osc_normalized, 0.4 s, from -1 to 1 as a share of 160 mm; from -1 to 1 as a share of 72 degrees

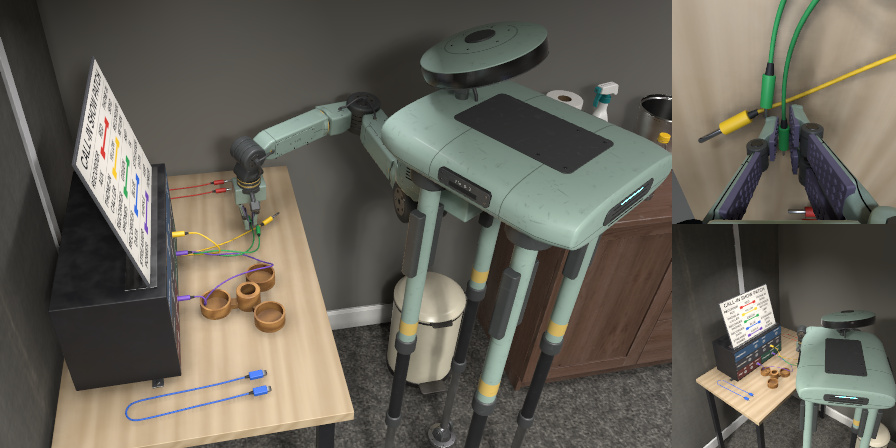R 640 218 21, 14 -6 -99, 41 91 0, 11. Base. Camera -558 1023 1154, 57 -54 -62, -67 -74 3

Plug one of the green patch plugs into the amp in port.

[-0.229, 0.158, 0.378, 0.003, -0.002, 0.103, 1.00, 0.000, 0.000, 0.000]
